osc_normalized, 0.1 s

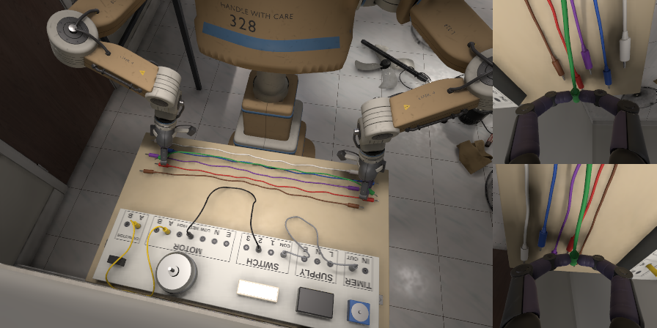R 352 -281 52, 27 -22 -94, 92 33 19, 7, tips 0 -13 130, 0 10 131. L 350 340 53, 24 23 -94, -94 29 -17, 7, tips 0 13 130, 0 -11 130. Base. Camera 738 98 890, -44 -13 -89, -20 98 -4

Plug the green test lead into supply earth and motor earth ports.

[-0.046, 0.059, 0.043, 0.155, -0.023, -0.057, 1.00, 0.000, 0.000, 0.000, 0.000, 0.000, 0.000, -0.046, -0.042, 0.043, -0.146, -0.025, 0.058, 1.00, 0.000, -0.010, -0.010, 0.000, 0.015, -0.016, 0.000, 0.000, 0.000]
